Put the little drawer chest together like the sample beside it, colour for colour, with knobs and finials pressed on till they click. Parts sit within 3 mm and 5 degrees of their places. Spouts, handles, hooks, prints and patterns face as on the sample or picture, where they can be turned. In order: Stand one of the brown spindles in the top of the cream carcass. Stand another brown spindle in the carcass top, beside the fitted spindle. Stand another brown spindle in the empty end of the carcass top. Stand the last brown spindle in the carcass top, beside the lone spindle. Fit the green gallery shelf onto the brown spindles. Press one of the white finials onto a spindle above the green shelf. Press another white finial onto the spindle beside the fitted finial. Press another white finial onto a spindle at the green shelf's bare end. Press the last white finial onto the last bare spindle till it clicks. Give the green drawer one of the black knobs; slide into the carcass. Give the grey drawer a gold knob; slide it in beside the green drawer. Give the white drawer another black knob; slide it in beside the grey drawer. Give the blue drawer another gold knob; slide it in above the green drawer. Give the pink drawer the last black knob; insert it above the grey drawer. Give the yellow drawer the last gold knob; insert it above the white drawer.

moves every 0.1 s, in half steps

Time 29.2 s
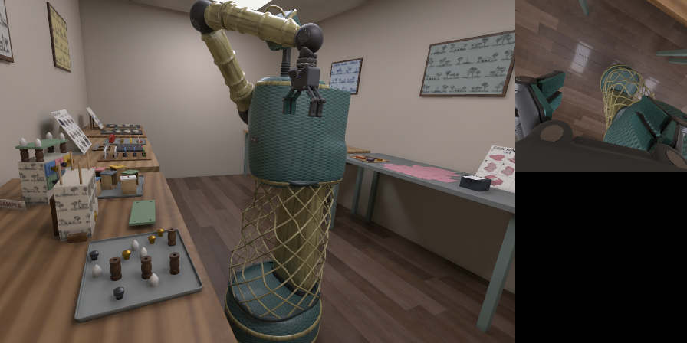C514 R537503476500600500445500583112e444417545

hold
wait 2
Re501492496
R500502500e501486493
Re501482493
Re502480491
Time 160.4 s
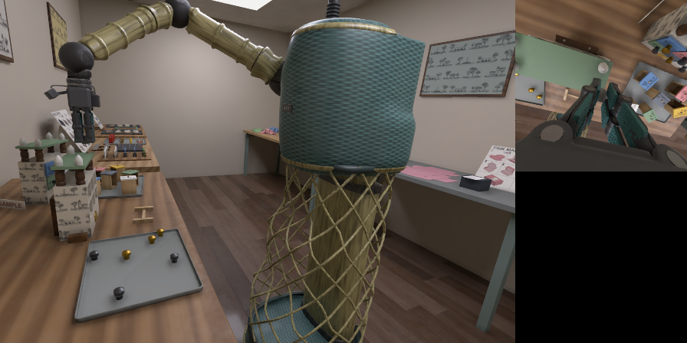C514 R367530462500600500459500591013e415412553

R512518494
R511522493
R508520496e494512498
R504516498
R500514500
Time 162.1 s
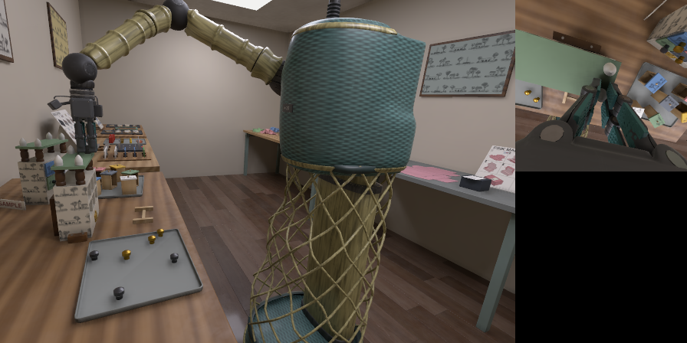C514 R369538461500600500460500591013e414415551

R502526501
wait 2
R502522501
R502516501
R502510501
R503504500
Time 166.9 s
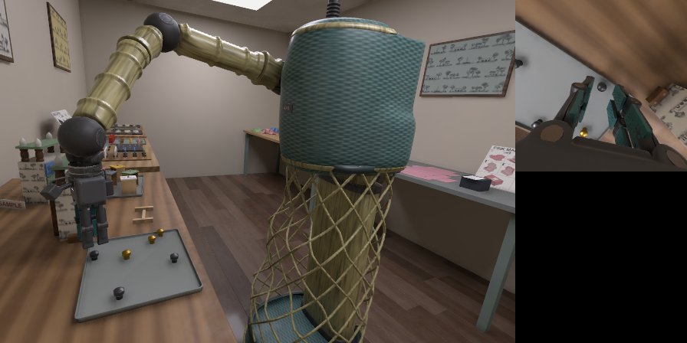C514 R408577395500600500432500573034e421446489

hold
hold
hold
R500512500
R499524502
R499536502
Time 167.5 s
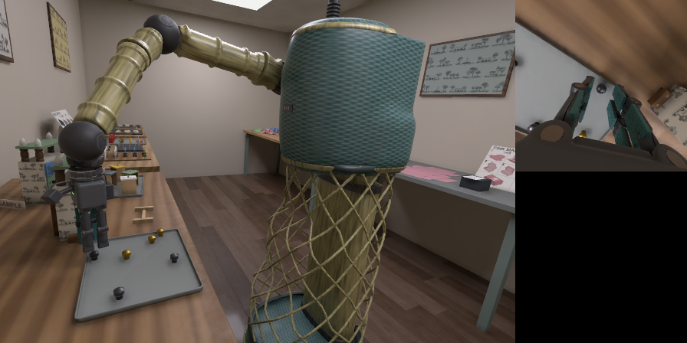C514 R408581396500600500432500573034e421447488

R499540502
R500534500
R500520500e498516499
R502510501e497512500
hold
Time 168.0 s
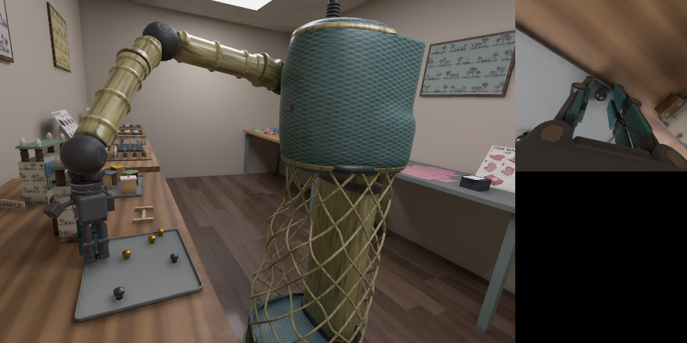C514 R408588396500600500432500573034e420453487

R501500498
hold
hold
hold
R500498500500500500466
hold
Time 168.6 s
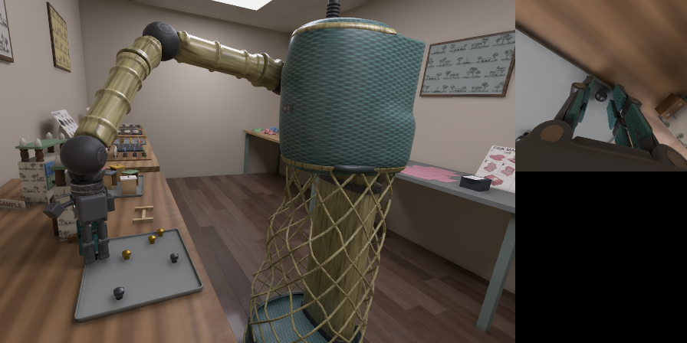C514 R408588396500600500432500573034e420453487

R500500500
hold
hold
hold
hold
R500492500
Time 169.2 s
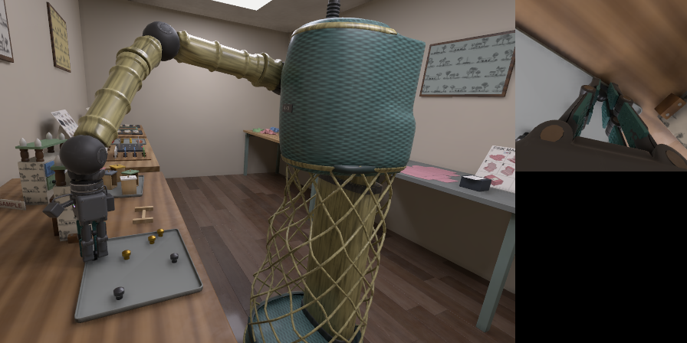C514 R408587396500600500432500573015e420453487

R500482500
R503462502
R508446506500502500500
R510428513500504503500e500440523
R517420527502504501500
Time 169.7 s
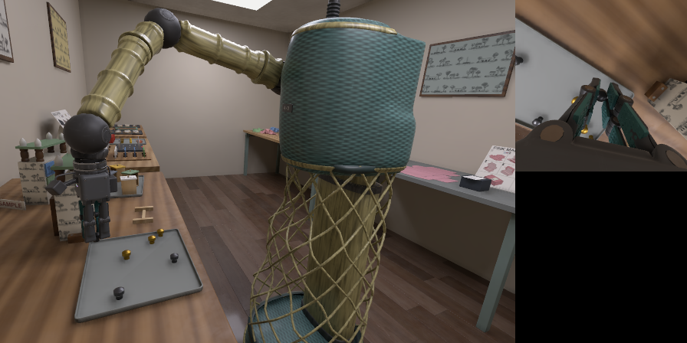C514 R409576397499600500433500574015e421443490

R523424544502506501500
R528436561502510501500
R526452577500514503500e504422549
R522468592502516504500e503432554
R513484602500518503500
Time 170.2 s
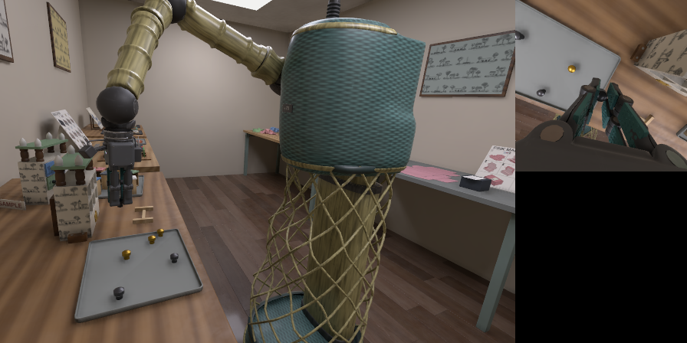C514 R417560417496600500442498581015e422421502

R505494606499520502500
R496500607500522500500e499456556
R489504607500522500500e497462559
R480502605499522502500e497466562
R473500601497522500500e496470566
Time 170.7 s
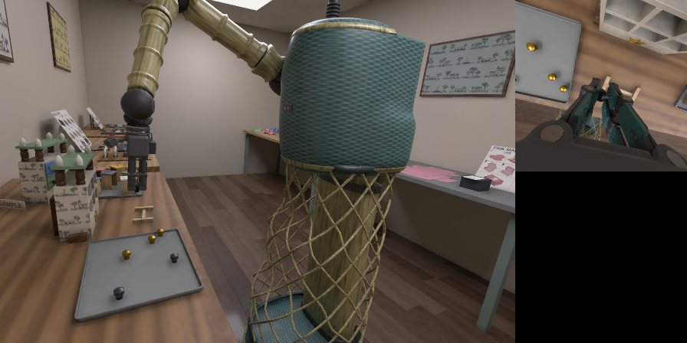C514 R414560446494600498460499592015e422408518

R467496599497522500500e494476572
R460494598498522499500e492482578
R452492595498522499500e491486582
R446494593498522499500e490492587
R445492592498522499500e491498588
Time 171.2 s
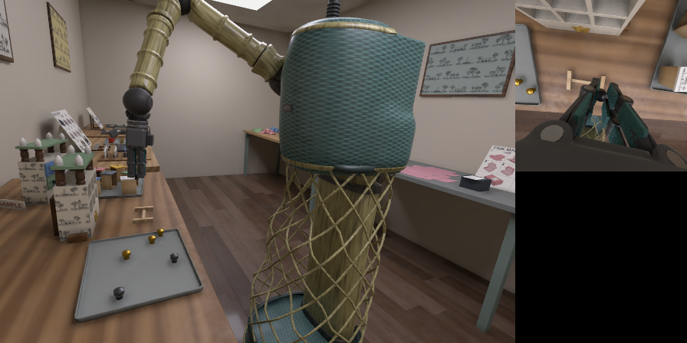C514 R402558472495600497480502598015e420403540

R446492590500522497500e494500590
R444490589500522497500e497504587
R442490589501522498500e498506588
R444492589501522498500
R446494590501522498500
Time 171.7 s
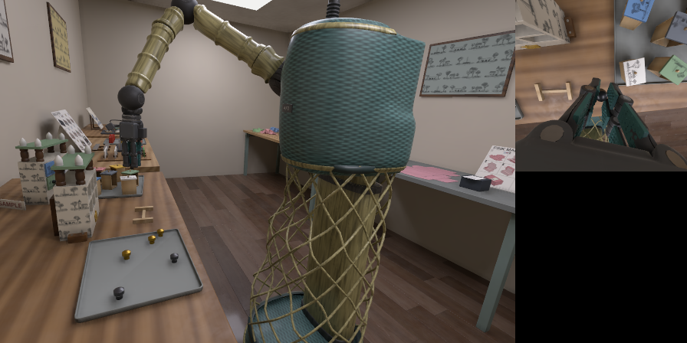C514 R388557495497600497499503600015e420405565

R446494590501520498500e506510579
R449494590501520498500e506516579
R450498591502518497500e508514570
R453502591504516498500e507516562
R459512583504514498500
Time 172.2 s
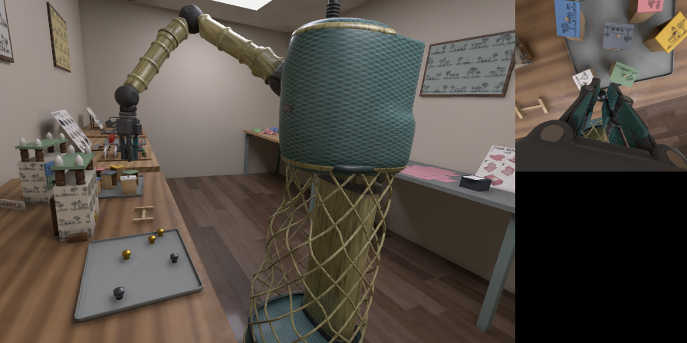C514 R373556522499600499518501598015e422409586

R465524572503510500500
R475532554503508500500
R483534535e491524511
R492528517e492520504
R499518507e494512501
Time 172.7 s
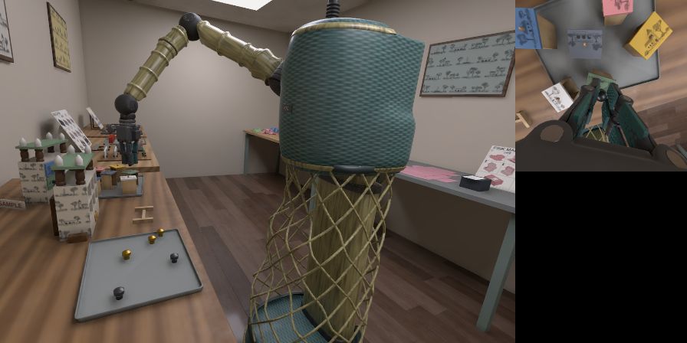C514 R368565534500600500523500597015e420415592

R502506501
R501500498500502500500
hold
hold
hold
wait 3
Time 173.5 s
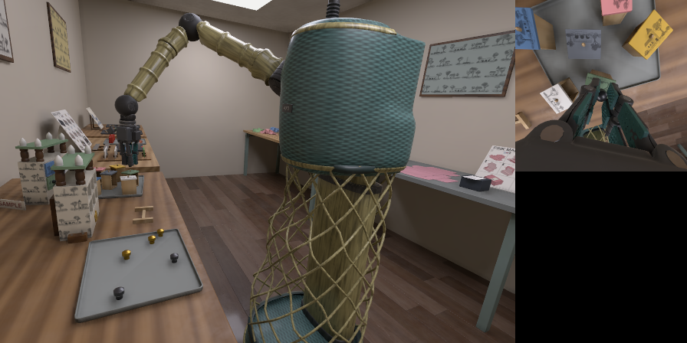C514 R368565534500600500523500597015e420416592

hold
R501504498
R501508496
R502512494
R502514494
R501514496
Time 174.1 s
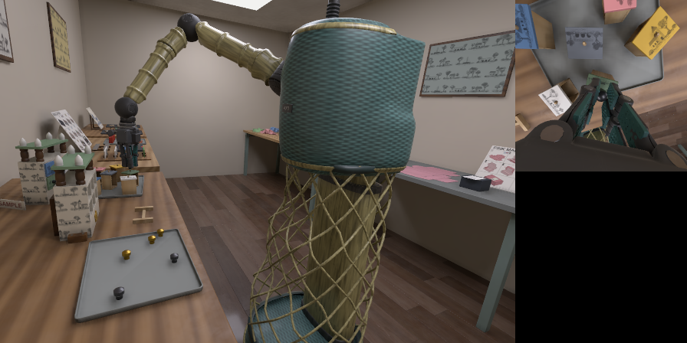C514 R368567533500600500523500597015e419417590

R501512498
R501510498
R501508498
R501504498
hold
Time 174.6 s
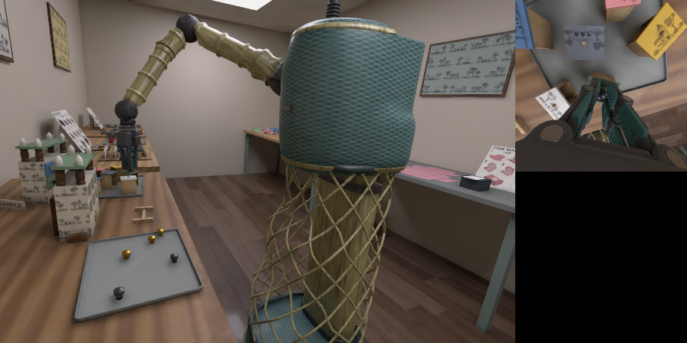C514 R368570533500600500523500597015e418418588

hold
R503506500
R503512500
R503518500
R501522498
R500526500
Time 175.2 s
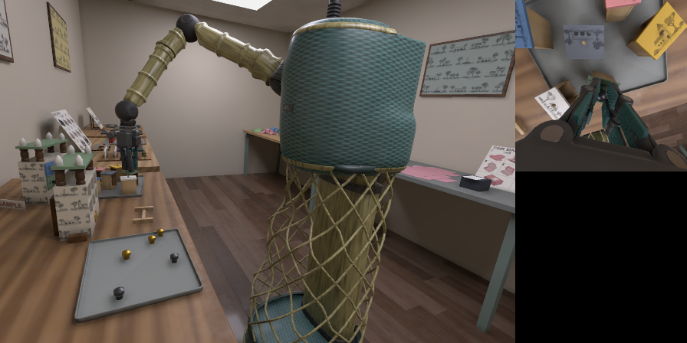C514 R368570533500600500523500597015e417418588

R500530500
hold
hold
R500522500e495514503
R502510501e499508507
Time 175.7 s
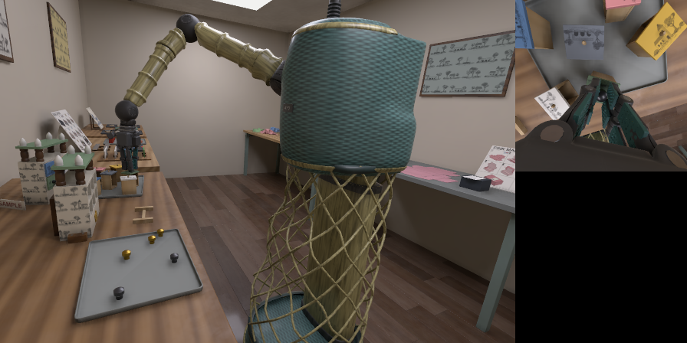C514 R368570533500600500523500597015e417419588

R503486500e507492513
R504456498498502499500e518476522
R510422490494504501500e531460538
R520406485488508498500e542458554
R532412472481514498500e542468562
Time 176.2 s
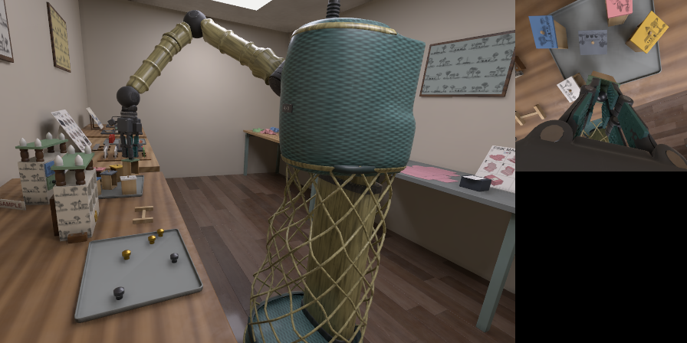C514 R371554530500600493528506596015e424411596

R541430458473522496500e540482568
R549454445468526495500e531498563
R557476433464530494500
R560494428462532493500
R559508427462534493500
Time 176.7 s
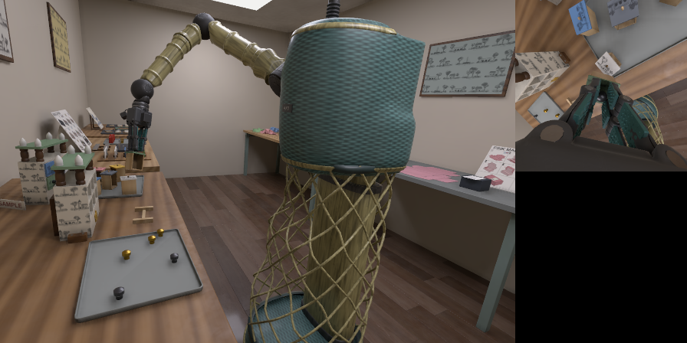C514 R385546514499593463553532579015e431410610

R556518430463536491500e493526512
R553524430465536490500
R553528430466536488500
R553530427467536487500
R554530426468538485500
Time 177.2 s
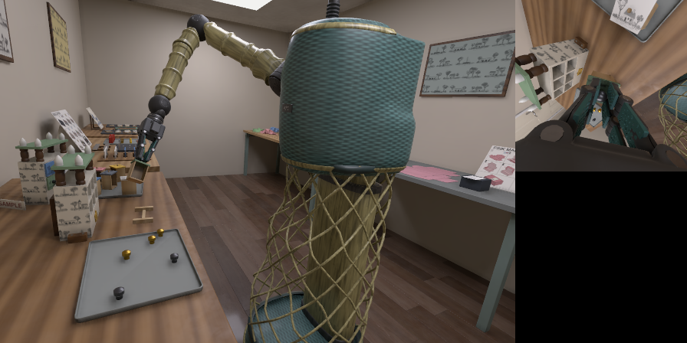C514 R398551496492580440576544548015e426413604

R552530426471540485500
R549530429474540484500
R546532429474540484500e457536419
R542530431473542486500e456550424
R537530435473542489500
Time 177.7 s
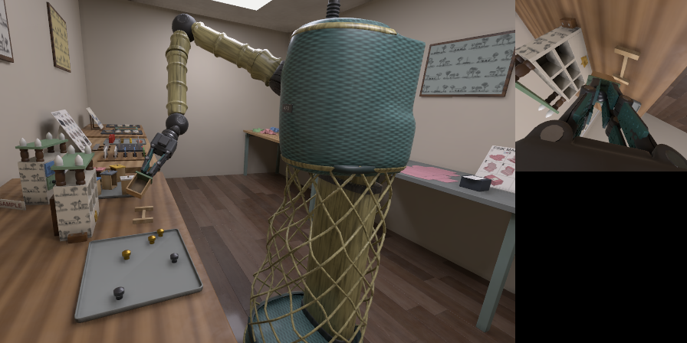C514 R410559477476565428592538504015e415420582

R532528441476542491500
R530526447475540493500
R526524452475538496500
R522522456476538498500e469596452
R518520461474536500500e473598453
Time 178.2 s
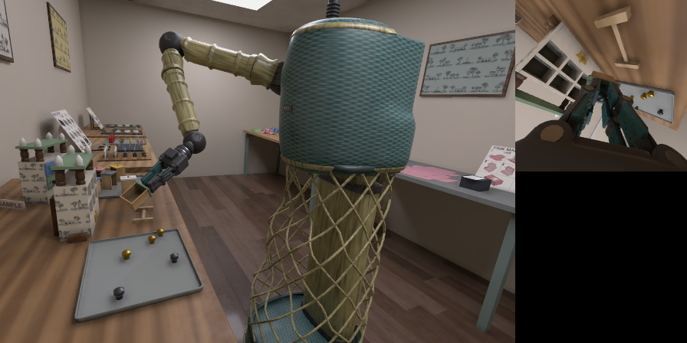C514 R417565463453551428588529462015e405441568

R516518464475534503500
R513518467473534504500
R514518470472534506500
R511518470473532509500
R510518472471532510500
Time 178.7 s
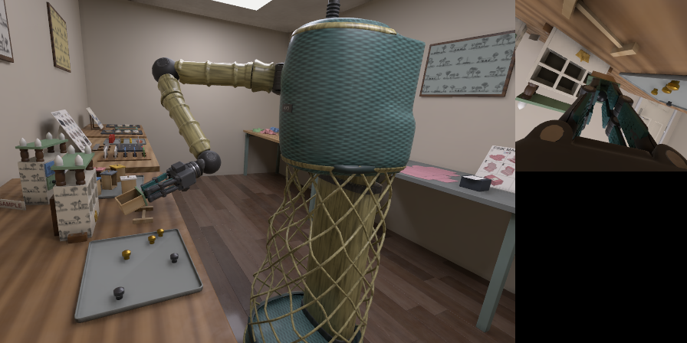C514 R419570455429532437570519431015e401470556

R508518471469532513500
R507518469468532515500e512610438
R498518468469528513500
R490518464472524513500
R481514467478518511500
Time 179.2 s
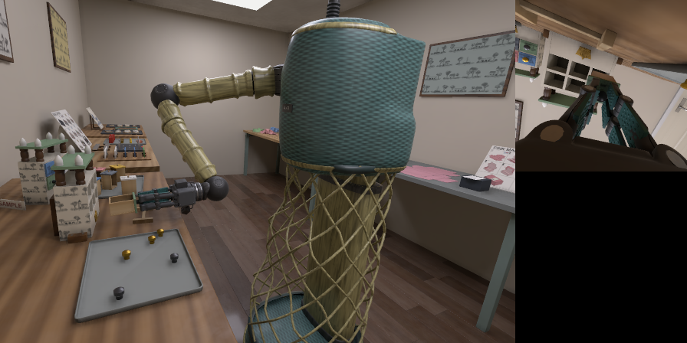C514 R418575446411506455545502411015e405497542

R474510472485510509500
R475504480493506505500
R483502489498502503500
hold
R498500499500500500500
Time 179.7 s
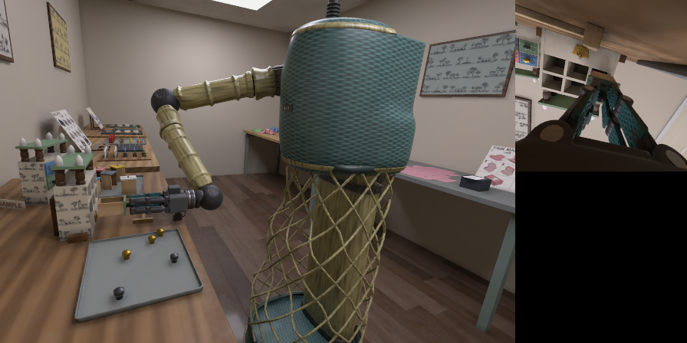C514 R413576442409500459541500409015e406501538

hold
hold
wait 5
R494500498
R487500497
R483502496
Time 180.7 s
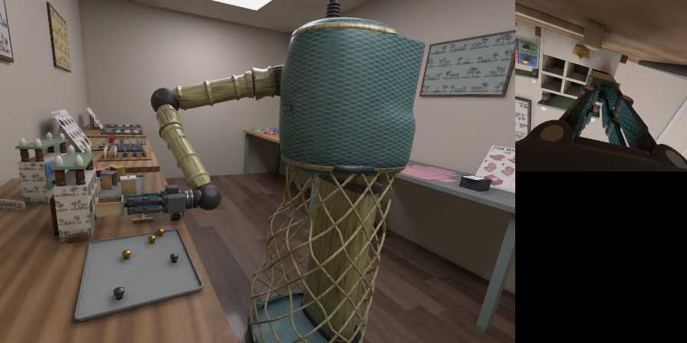C514 R412576442409500459541500409015e406501538

R478502495
R479500494
R483498492
R488498493
R489498494
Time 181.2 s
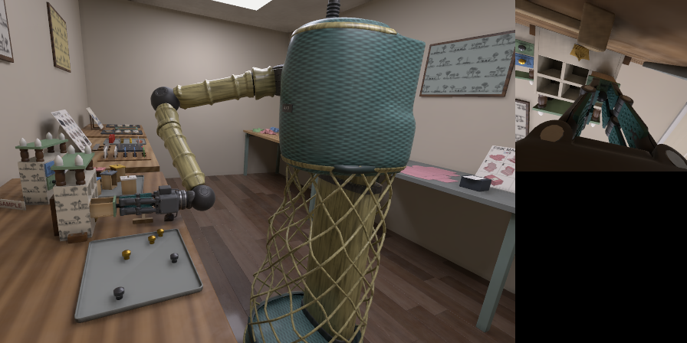C514 R407576440409500459541500409015e406500539

R493500497
hold
hold
hold
R493498497
R479498491
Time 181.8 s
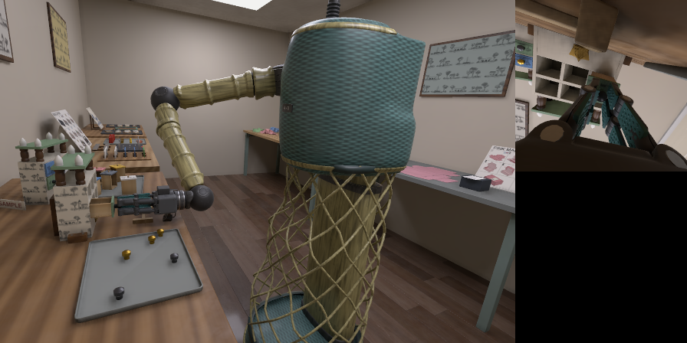C514 R405576440409500459541500409015e405500539

R467500484
R461500482
R461500482
R467500484
R474500487e498488493
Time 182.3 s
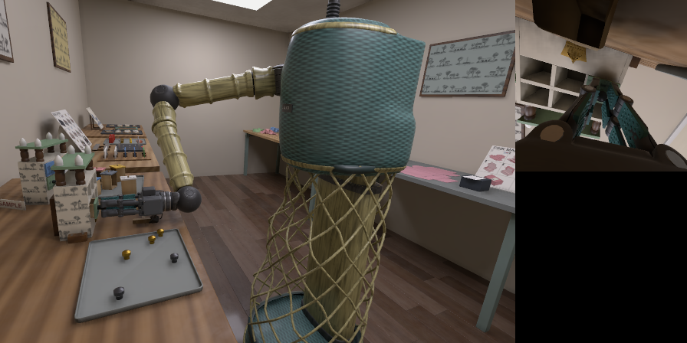C514 R395576435409500459541500409015e405498538

R483498492
R491500495
hold
hold
R496500499500498500519
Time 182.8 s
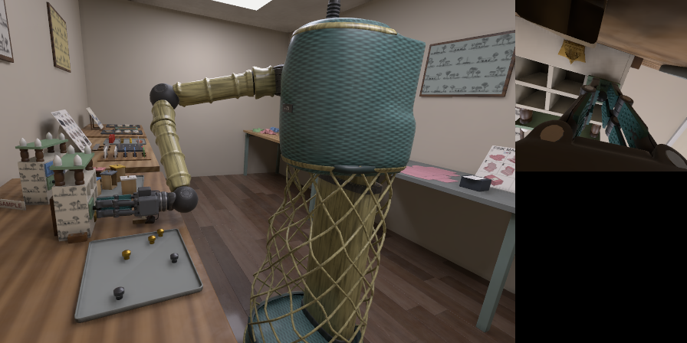C514 R394576434409500459541500409015e405497537

hold
hold
hold
R506498502
R512498504
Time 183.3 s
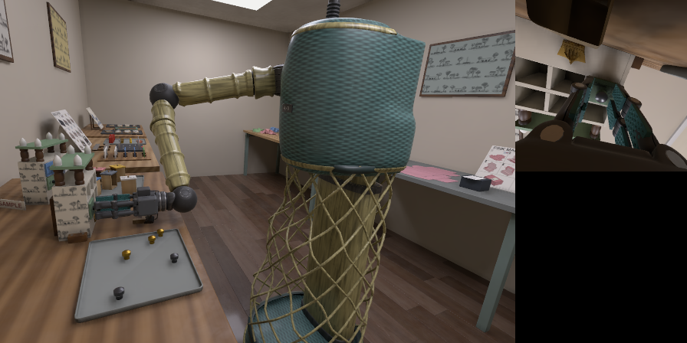C514 R393576434409500458542499409034e405497538

R524500509503500500500
R538498510510496500500
R547496505519490502500
R549492496529482502500
R546492488540474501500
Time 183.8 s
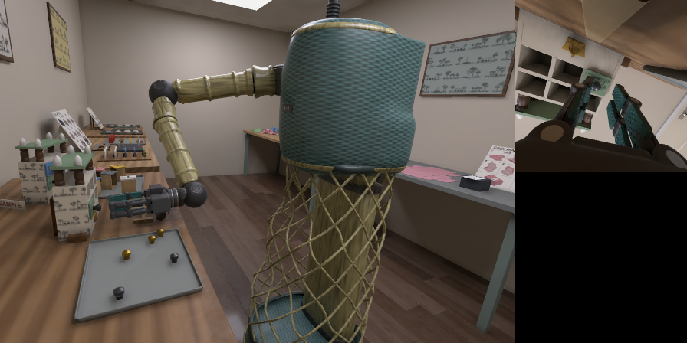C514 R403576435413506452548512413034e404492537

R536490480544466502500
R530492478545462505500
R526494477545458505500
R523494480542454505500e503390477
R522494482541454507500
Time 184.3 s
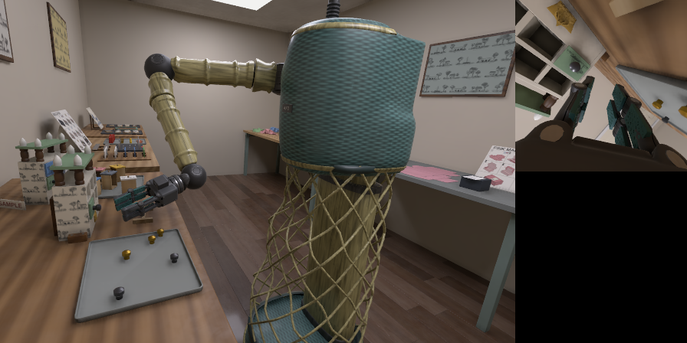C514 R412574430434527430573544448034e403467532

R522494485539452508500
R521494486538452510500
R520496488537452514500
R520496491536450516500e527408463
R520496491534450515500e530414463
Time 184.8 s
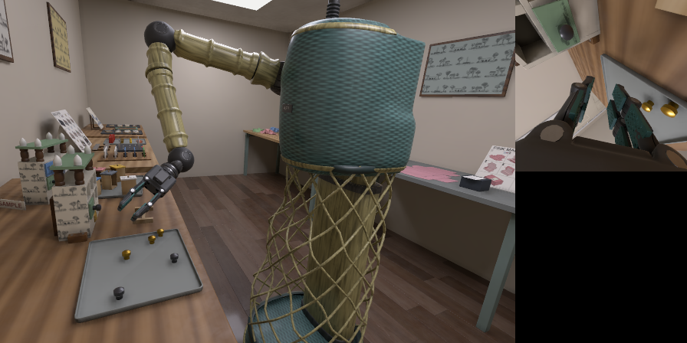C514 R417573426461545420579562497034e408441523

R521496493533450516500e532424459
R521498496532450518500e532432464
R520498498529448518500e531442468
R520498501528448520500e527448476
R520496501528448520500e525456479
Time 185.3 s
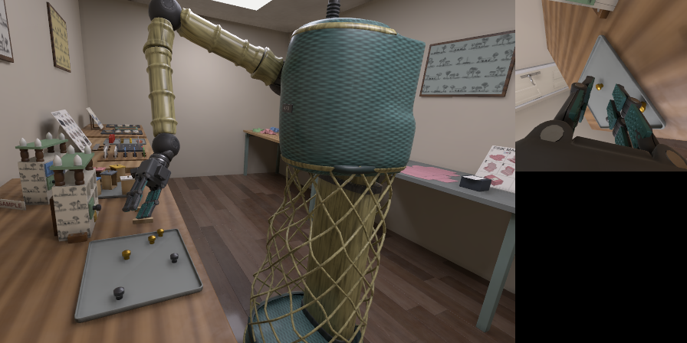C514 R424572425493566426551566554034e416423514

R519498502527450521500e521464483
R519498502527448521500e516472490
R517496504527448521500e510480498
R517496504525450523500e502490507
R517496504525450523500
